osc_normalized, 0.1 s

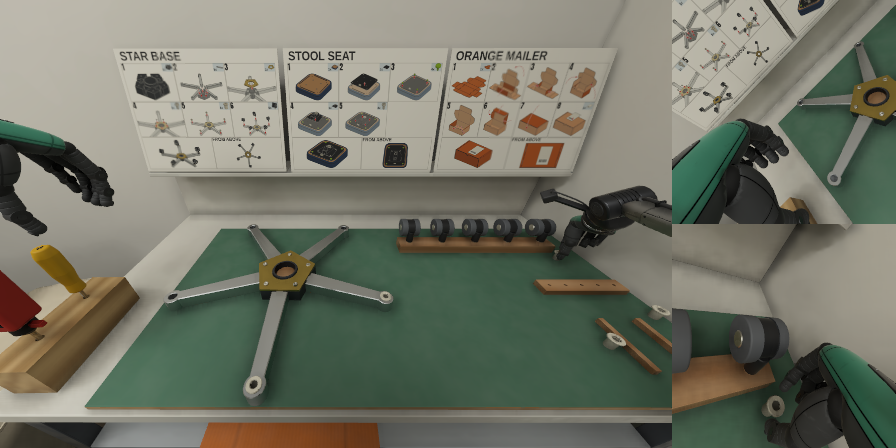R 665 -613 45, 3 -3 -100, 71 -71 5, 20, tips 15 22 124, 15 71 126, 7 43 74, -10 40 66, -21 39 59. L 461 364 283, -1 0 -100, -98 20 1, 62, tips 15 -8 124, 21 -85 126, 4 -85 125, -12 -86 122, -27 -88 109. Base. Head 0 20. Camera 193 0 433, 84 0 -54, 0 -100 0

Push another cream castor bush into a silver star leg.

[0.001, 0.005, -0.009, 0.000, 0.000, 0.000, 0.58, 0.000, 0.000, 0.000, 0.000, 0.000, 0.000, 0.000, 0.000, 0.000, 0.000, 0.000, 0.000, 0.000, 0.000, 0.000, 0.000, 0.000, 0.000, 0.000, 0.000, 0.000, -0.28, 0.000, 0.000, 0.000, 0.000, 0.000, 0.000, 0.000, 0.000, 0.000, 0.000, 0.000, 0.000, 0.000, 0.000, 0.000, 0.000, 0.000, 0.000, 0.000, 0.000]
